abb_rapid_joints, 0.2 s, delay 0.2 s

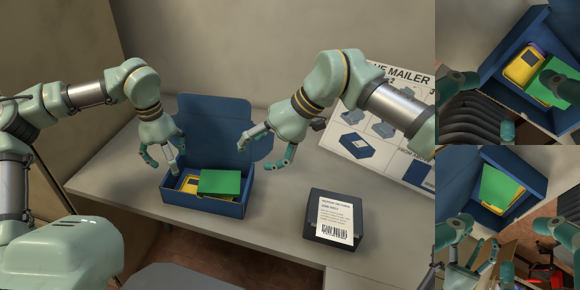R joints 123 31 -100 86 -67 87 20, 492 -39 206, -4 54 -84, -99 -13 -3, 69, tips 0 -50 147, 35 20 147, -33 19 147. L joints 119 42 -99 101 -98 109 10, 471 189 123, 1 -14 -99, 97 -24 4, 72, tips 0 47 146, 36 -21 146, -37 -21 146. Torso joints 133. Base. Camera 34 -134 615, 71 30 -64, 35 -94 -5
T_ROB_R: MoveAbsJ [122.7,30.6,-100.1,86.5,-67.1,86.7,20.5], vmax, fine, tool0;
T_ROB_R: g_MoveTo 69.2;
T_ROB_R: Set_thumb [0.0,-49.7,146.8];
T_ROB_R: Set_index [34.8,19.7,147.0];
T_ROB_R: Set_middle [-33.2,18.9,146.8];
T_ROB_L: MoveAbsJ [119.2,42.4,-98.9,100.9,-98.2,108.8,9.5], vmax, fine, tool0;
T_ROB_L: g_MoveTo 71.8;
T_ROB_L: Set_thumb [0.0,47.3,146.4];
T_ROB_L: Set_index [36.4,-20.9,146.1];
T_ROB_L: Set_middle [-36.8,-21.1,146.2];
Set_torso [132.7];
Set_base [0.0,0.0,0.0];

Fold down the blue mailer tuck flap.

T_ROB_R: MoveAbsJ [114.9,29.6,-93.3,68.6,-60.8,89.4,3.1], vmax, fine, tool0;
T_ROB_R: g_MoveTo 46.2;
T_ROB_R: Set_thumb [0.0,-33.2,146.4];
T_ROB_R: Set_index [23.3,13.6,145.5];
T_ROB_R: Set_middle [-23.9,13.7,145.3];
T_ROB_L: MoveAbsJ [118.6,49.7,-98.9,101.5,-96.7,107.6,-5.5], vmax, fine, tool0;
T_ROB_L: g_MoveTo 71.2;
T_ROB_L: Set_thumb [0.0,43.7,146.7];
T_ROB_L: Set_index [38.0,-21.7,146.1];
T_ROB_L: Set_middle [-38.4,-21.8,146.1];
Set_base [0.1,-0.1,0.0];
